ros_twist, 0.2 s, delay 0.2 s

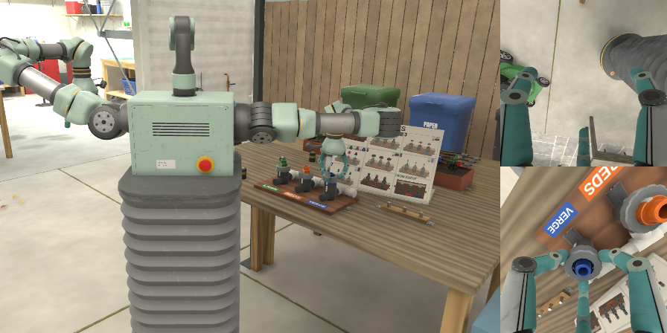R 336 -499 109, 0 1 -100, 89 -46 -1, 51, tips 0 -34 146, 28 16 145, -29 17 145. L 334 385 313, 0 0 -100, 0 -100 0, 142, tips 0 82 147, 71 -41 147, -71 -41 147. Base. Camera -1133 -149 644, 95 -3 -32, -3 -100 2

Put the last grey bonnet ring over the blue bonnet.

right_twist: {linear: {x: 0.000, y: -0.002, z: -0.026}, angular: {x: 0.00, y: 0.00, z: 0.00}}
right_gripper: {position: 0.036}
right_thumb: {thumb_x: 0.000, thumb_y: 0.000, thumb_z: 0.000}
right_index: {index_x: 0.000, index_y: 0.000, index_z: 0.000}
right_middle: {middle_x: 0.000, middle_y: 0.000, middle_z: 0.000}
left_twist: {linear: {x: 0.000, y: 0.000, z: 0.000}, angular: {x: 0.00, y: 0.00, z: 0.00}}
left_gripper: {position: 0.142}
left_thumb: {thumb_x: 0.000, thumb_y: 0.000, thumb_z: 0.000}
left_index: {index_x: 0.000, index_y: 0.000, index_z: 0.000}
left_middle: {middle_x: 0.000, middle_y: 0.000, middle_z: 0.000}
cmd_vel: {linear: {x: 0.000, y: 0.000}, angular: {z: 0.00}}
